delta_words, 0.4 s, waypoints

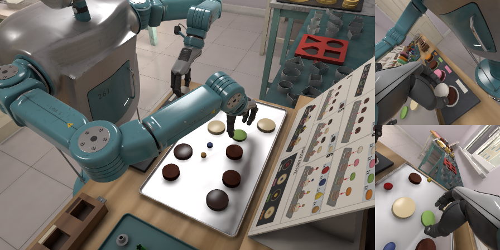R 119 555 555, 0 100 0, 69 0 73, 56, tips 15 11 125, 21 82 125, 4 82 125. L -45 539 727, 0 100 -1, 47 1 88, 36, tips 15 -21 124, 21 -72 125, 4 -73 125. Base. Camera 1403, -4 70 72, 100 6 0

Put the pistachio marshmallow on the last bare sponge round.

R right 1 down 6 away 1 tipaway 0 open 1t500500500m500500500 L down 4 away 1 tipaway 0 close 15t500496500i500503500m500502500 B500500500
